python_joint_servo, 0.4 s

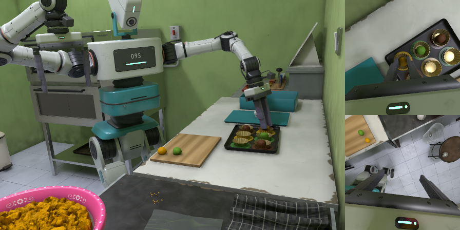R joints 133 70 -99 106 -65 115 -139, 358 -362 293, 0 0 -100, 0 -100 0, 128. L joints 105 52 -120 88 -93 60 -134, 578 358 39, 29 5 -96, 17 -98 0, 29. Torso joints 328. Base. Camera 1327 -592 438, -81 52 -28, 56 83 -7
right.servo_j([2.325, 1.215, -1.734, 1.859, -1.142, 2.012, -2.422])
right.gripper.move(0.128)
left.servo_j([1.830, 0.915, -2.098, 1.529, -1.617, 1.048, -2.332])
left.gripper.move(0.029)
torso.move(0.328)
base.move(0.000, 0.000, 0.000)

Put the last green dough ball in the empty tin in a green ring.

left.gripper.move(0.041)
